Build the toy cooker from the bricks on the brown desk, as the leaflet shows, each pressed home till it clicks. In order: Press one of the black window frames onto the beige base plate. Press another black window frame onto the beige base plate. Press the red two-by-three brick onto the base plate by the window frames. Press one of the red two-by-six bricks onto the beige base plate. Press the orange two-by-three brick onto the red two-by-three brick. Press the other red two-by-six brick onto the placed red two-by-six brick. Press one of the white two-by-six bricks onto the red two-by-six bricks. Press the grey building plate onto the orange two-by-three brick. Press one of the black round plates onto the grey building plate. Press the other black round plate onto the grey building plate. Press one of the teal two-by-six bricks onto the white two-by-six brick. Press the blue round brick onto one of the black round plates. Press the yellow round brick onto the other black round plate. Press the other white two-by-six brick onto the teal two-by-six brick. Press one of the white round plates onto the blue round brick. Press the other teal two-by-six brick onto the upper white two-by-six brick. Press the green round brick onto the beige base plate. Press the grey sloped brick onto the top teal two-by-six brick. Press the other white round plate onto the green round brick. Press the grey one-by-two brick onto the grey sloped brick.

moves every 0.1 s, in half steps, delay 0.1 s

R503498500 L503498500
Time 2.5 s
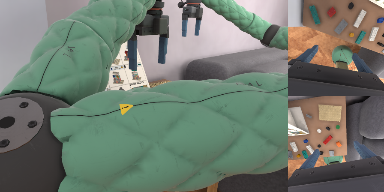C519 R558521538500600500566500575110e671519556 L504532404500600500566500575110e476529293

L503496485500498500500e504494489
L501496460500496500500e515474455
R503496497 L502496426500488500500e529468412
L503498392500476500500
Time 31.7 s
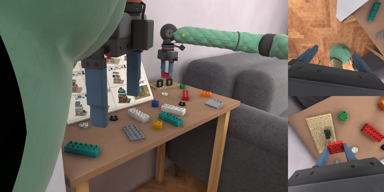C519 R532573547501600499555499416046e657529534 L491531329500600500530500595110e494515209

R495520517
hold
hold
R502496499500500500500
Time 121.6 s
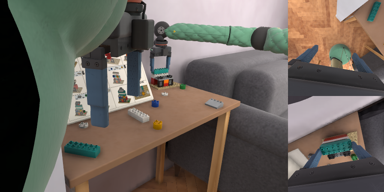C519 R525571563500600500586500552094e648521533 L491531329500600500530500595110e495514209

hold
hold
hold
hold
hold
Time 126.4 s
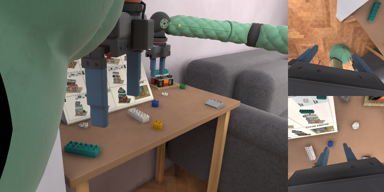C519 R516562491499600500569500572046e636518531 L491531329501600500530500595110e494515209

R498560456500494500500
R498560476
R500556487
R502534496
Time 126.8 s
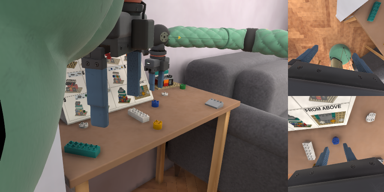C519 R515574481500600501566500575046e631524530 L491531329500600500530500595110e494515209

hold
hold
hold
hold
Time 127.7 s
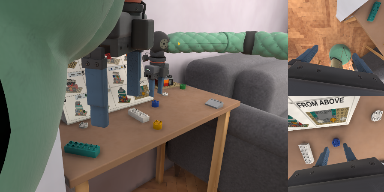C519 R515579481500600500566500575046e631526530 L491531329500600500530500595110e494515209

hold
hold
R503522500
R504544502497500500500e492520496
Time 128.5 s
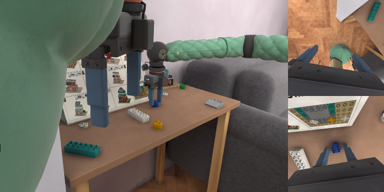C519 R515590481500600499566500575046e632530530 L491531329500600500530500595110e494515209

hold
hold
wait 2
R502498499500500500460
R502498499500500500460
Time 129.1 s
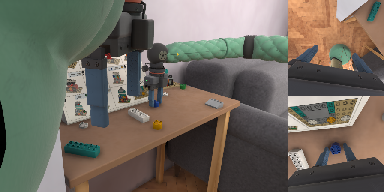C519 R515590481500600499566501575046e632531530 L491531329500600500530500595110e494515209

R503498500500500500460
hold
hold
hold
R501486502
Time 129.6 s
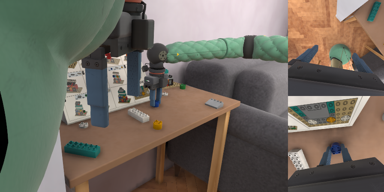C519 R515590481500600499566500575030e632531530 L491531329500600500530500595110e494515209

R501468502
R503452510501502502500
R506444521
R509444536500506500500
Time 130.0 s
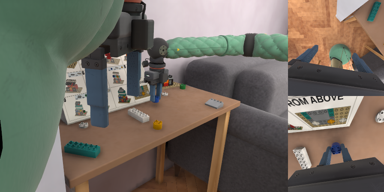C519 R515584483500600500567500574031e632529530 L491531329500600500530500595110e494515209

R509450552500508500500
R513456570500510500500
R515462585500512500500
R517468597500514500500
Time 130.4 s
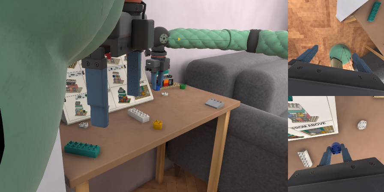C519 R517574495500600500571500571030e637524531 L491531329500600500530500595110e494515209

R518472611500516500500
R520476620500516500500e528484506
R521480627503516500500e525488503
R519484626503518500500e518492503
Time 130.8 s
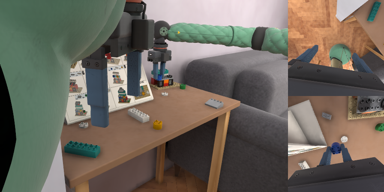C519 R520569518500600499578501562030e645521533 L491531329500600500530500595110e494515209

R521488625501518502500
R520496610500514500500
R516510590502508499500
R510520564503504500500
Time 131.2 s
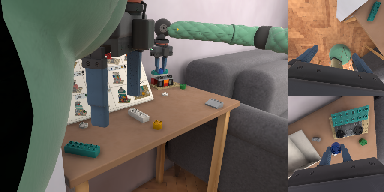C519 R524568543500600499585500553030e650520534 L491531329500600500530500595110e494515209

R505526532501502502500
R503522510
hold
R503502500
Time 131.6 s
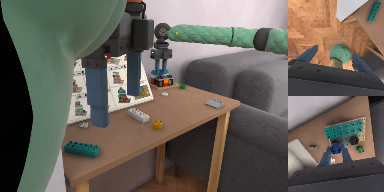C519 R525573549500600500586500552030e651522534 L491531329500600500530500595110e494515209

hold
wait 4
R503496497
hold
R502498499
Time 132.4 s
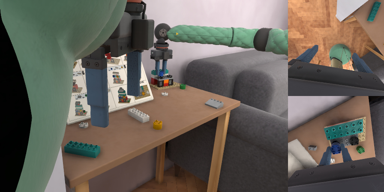C519 R525573549500600500585500552030e651522534 L491531329500600500530500595110e494515209

hold
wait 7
R503500500
R501504502
R501506502499500498500
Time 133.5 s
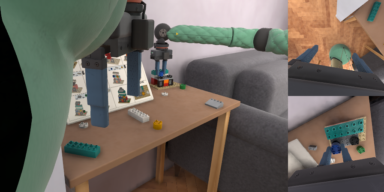C519 R525574549500600500585500552030e651522534 L491531329500600500530500595110e494515209

R503508500
R503510500
R503510500
R503514500
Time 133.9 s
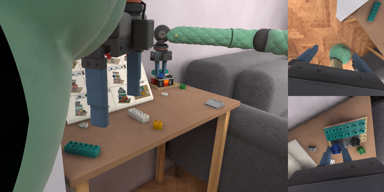C519 R525575549500600499586500552030e650523534 L491531329500600500530500595110e494515209

R503516500
R503514500
hold
hold
R503506500
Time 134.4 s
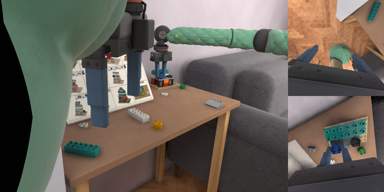C519 R525576549500600499586500552030e650523534 L491531329500600500530500595110e494515209

R503502500
R503500500
R502498499500500500515
R502498499500500500509
hold
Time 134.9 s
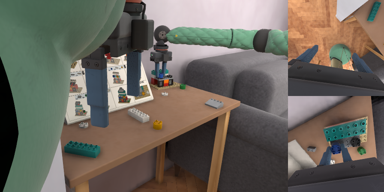C519 R525576549500600499586500552030e650523534 L491531329500600500530500595110e494515209

hold
hold
hold
hold
hold
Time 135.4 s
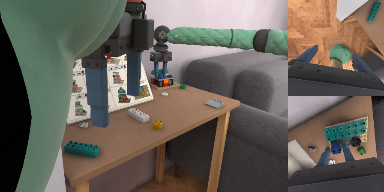C519 R525576549500600499586500552039e650523534 L491531329500600500530500595110e494515209

R503476500500500500507
R503456495
R501450473
R499460444500496500500
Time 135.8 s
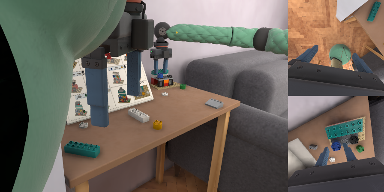C519 R525571548500600499586500552046e650522534 L491531329500600500530500595110e494515209

R495476411500490500500
R491492384500486500500e483498498
R490504367500482500500e475500497
R489504362500480500500
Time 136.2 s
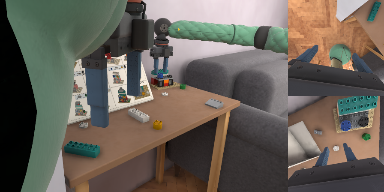C519 R523567528500600500581500558046e649520534 L491531329500600500530500595110e494515209

R490506367498480501500
R491506368498480501500
R493506367497478500500
R491506365499478498500
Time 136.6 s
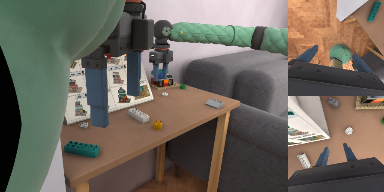C519 R520569500500600500572500570046e644521533 L491531329500600500530500595110e494515209

R490506367500480500500e437508486
R491506368498480501500e432502483
R491506365498478501500
R490508367500478500500
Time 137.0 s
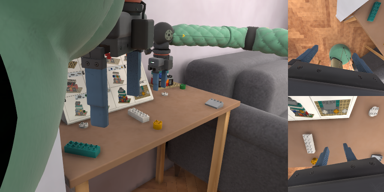C519 R518571472500600500560500580046e632521530 L491531329500600500530500595110e494515209

R490506364500480500500
R491508368497482500500
R493510374497484500500
R494516391498488501500
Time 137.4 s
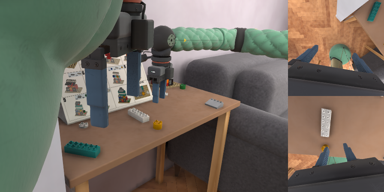C519 R515573444500600500548500588046e615522524 L491531329500600500530500595110e494515209

R496526426
R498532463
R501520489
R503506497500500500500
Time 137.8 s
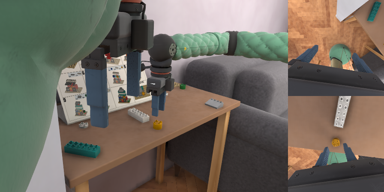C519 R514578430500600500545500589046e604526519 L491531329500600500530500595110e493515210

hold
hold
R503520500
R503544500
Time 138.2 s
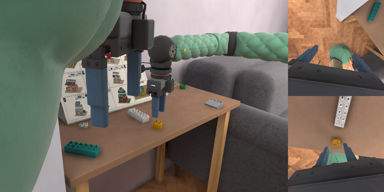C519 R514579430500600500545500589046e604527519 L491531329500600500530500595110e494515209

R503554500
R502546499e496524495
R502528499e493512495
hold
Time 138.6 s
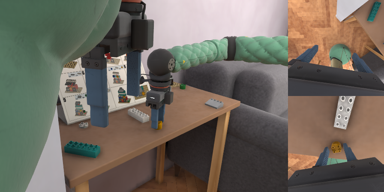C519 R514590430500600500545500589046e604532519 L491531329500600500530500595110e494515209

hold
hold
R503498500
hold
R503498500
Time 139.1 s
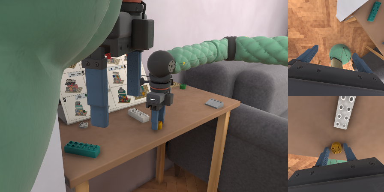C519 R515590430500600500545500589046e604532519 L491531329500600500530500595110e494515209

hold
R503498500
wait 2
R503498500500500500460
R503498500500500500460
R503496500500500500460
R503496500500500500490
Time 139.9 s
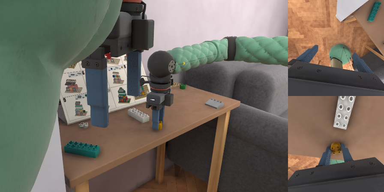C519 R515590430500600500545500589030e604532519 L491531329500600500530500595110e494515209

R501486502500500500490
R503466503500502500490
R505446516500506500500
R510436538500512500500
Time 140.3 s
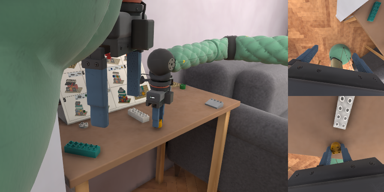C519 R515587430500600500545500589030e604530519 L491531329500600500530500595110e494515209

R516436567500526500500
R520446592500542500500
R523460610500556500500
R524468625500564500500
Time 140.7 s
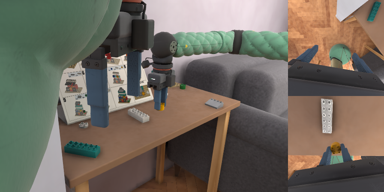C519 R517576443500600500560500580030e614524524 L491531329500600500530500595110e493515209

R526480631500568500500
R528486629500568500500e581490524
R527488632500570500500
R527488632503570500500
